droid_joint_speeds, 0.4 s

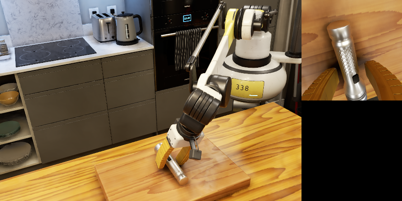R joints 4 81 107 -25 98 131, 782 -164 53, -17 -40 -90, 70 -69 17, 49. Torso joints 254. Camera 1465 78 639, -82 -35 -45, -37 93 -5

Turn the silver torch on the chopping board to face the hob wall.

[0.00, -0.02, -0.01, 0.00, 0.00, 0.00, 0.45, 0.000]
